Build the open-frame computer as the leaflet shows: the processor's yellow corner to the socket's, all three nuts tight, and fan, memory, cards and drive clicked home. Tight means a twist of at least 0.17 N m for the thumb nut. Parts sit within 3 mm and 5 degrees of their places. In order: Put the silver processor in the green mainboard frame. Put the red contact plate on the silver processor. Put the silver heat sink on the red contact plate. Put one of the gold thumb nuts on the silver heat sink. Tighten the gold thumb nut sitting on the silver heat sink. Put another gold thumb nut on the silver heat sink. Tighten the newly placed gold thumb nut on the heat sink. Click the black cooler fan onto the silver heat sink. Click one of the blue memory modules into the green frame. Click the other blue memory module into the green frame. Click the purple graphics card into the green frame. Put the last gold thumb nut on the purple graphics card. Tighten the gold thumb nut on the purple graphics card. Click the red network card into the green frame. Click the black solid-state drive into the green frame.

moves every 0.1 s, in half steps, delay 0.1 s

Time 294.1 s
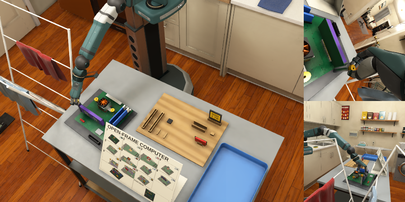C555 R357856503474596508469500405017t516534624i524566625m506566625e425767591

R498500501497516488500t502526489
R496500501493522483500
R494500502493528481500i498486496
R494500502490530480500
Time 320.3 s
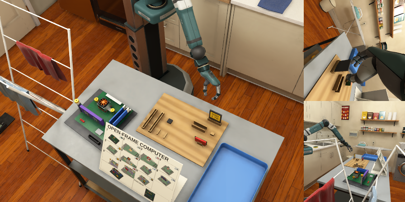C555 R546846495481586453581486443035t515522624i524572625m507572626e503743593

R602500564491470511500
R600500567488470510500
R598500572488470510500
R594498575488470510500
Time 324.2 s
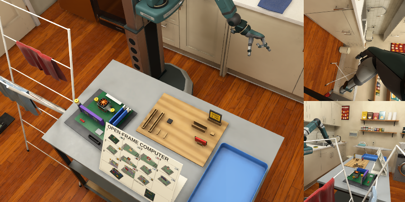C555 R623845572521568430597497526071t516488623i515606624m507543575e535740626

R500500498 B500500522
R500500496 B506500507
R498500496 B520500499
B536500500
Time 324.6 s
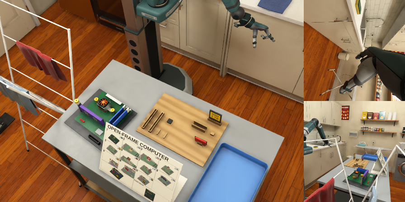C555 R627844578523568431596497529071t516488623i515606624m507543575e539740627

B549500501
B553500502
B549500502
B537500502
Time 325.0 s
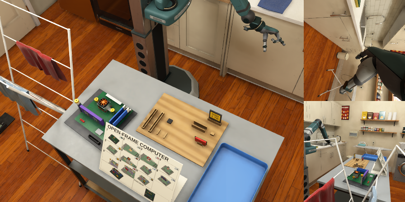C555 R644845567523568431595497530071t516488623i515606624m507543575e555740617

R498498502 B520500501
B506500498
B500500492
B502500483
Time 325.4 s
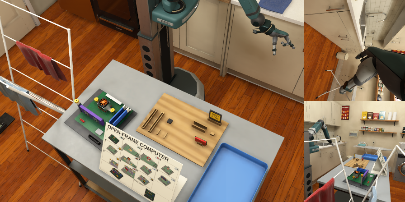C555 R651845563523568431595497530071t516488623i515606624m507543575e560740613

B504500474
R502502496 B506500467
B506500460
B508500453
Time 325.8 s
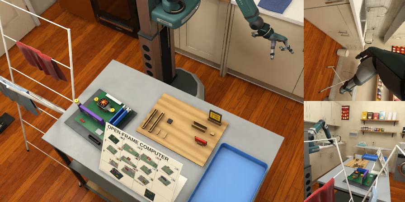C555 R645845550518568429597497522071t516488623i515606624m507543575e558740606

R500500498 B509500445
B510499439
B511499433
R498500499 B512499429
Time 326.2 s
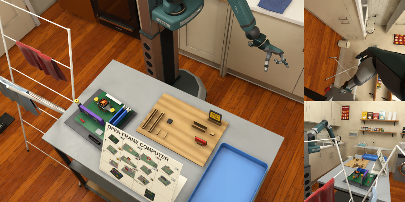C555 R627845520504568427600497504071t516488623i515606624m507543575e552740592

B512499425
B513499420
B513499417
B514499414
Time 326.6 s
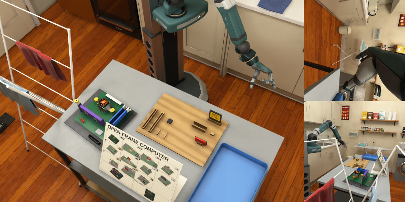C555 R602845493490568428599498484071t516488623i515606624m507543575e541740576

R497500499 B514499413
B515499411
B515499411
B515499411
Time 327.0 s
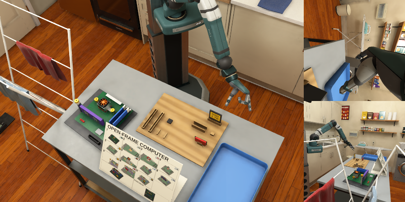C555 R563845465473568432592498460071t516488623i515606624m507543575e525740561

B514499412
B513499414
B513499417
B513499421
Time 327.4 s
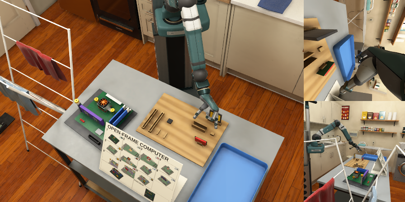C555 R514845448455568442577498437071t516488623i515606624m507543575e507740551

R500500500 B513499425
B512499429
B511499435
B509499441
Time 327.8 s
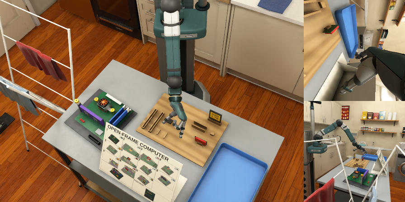C555 R480845443445568452565498424071t516488623i515606624m507543575e490740546

R502500501 B508499447
B507499454
B507499462
B506499469
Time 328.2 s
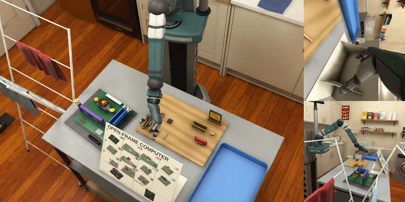C555 R453845445439568460553497415071t516488623i515606624m507543575e478740545

R500498500 B504499477
R502498500 B502499485
R504498501 B501499493
hold
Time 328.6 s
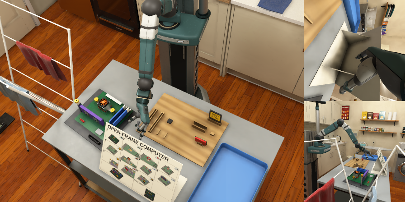C555 R442845446437568464548497412071t516488623i515606624m507543575e474740545

hold
R528506493504496499500t500506501i500496501 B500500500
R555512486506490499500i500495502
R581518478509486497500i500495501
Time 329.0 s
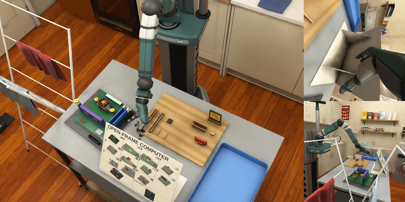C555 R446846445438569463550498413067t516492624i515603624m507543575e476740544

R593524478511484498500
R599524481513482498500
R602522484513482498500
R604522486513484498500
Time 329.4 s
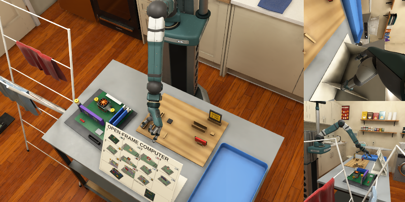C555 R464850441443573462559505419062t516494624i515600625m507543575e483743540

R606524489513484498500
R603524492513482498500
R604522497512482500500
R606522499512482500500
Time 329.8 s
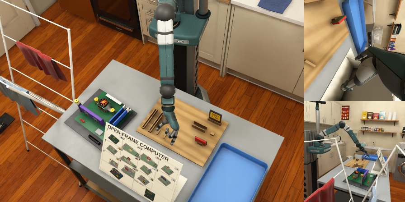C555 R487856439449577462570512429062t516494624i515600625m507543575e492746538

R606522501512484500500
R605524505512484500500
R604524509512484500500
R601522512510484500500
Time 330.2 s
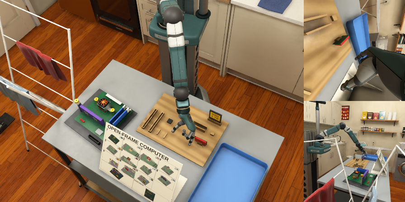C555 R508861440453580463577518439062t516494624i515600625m507543575e501750536

R597522514510484502500
R581518513510486502500
R563512511508490501500
R537508507
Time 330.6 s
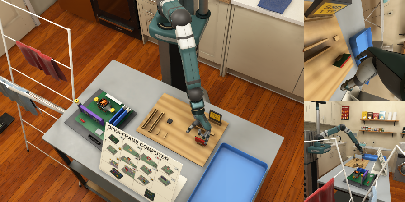C555 R523864442455582464582522447062t516494624i515600625m507543575e508753536

R516502503
R504500501500500500500
hold
hold
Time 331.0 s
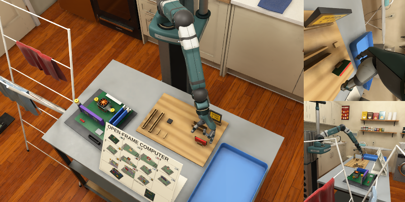C555 R527865442456582464583522449062t516494624i515600625m507543575e509754536

hold
R494516501
R492532499500498502500
R494540499
R498538498
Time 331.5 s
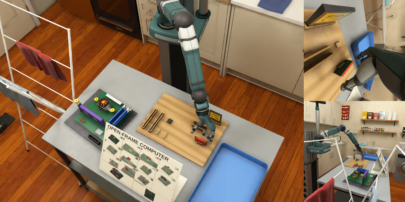C555 R526869442455582464583523450062t516494624i515600625m507543575e509757534

R498536500
R498534502
R500522502
hold
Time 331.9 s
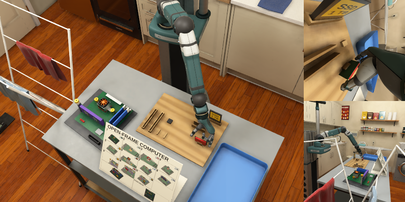C555 R525876442455582464583523450062t516494624i515600625m507543575e509761532

hold
Rt500507500i500494500
hold
Rt500506500i500494500
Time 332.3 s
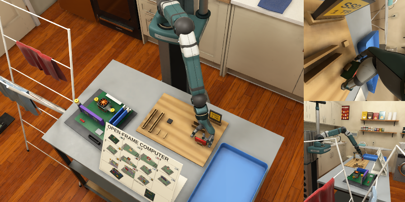C555 R526877442455582464583523450054t516500624i516594625m507543575e509761532

Rt499507500i499494500
Rt499507500i499494500
Rt500506500i500494500
Rt500501500i500494500
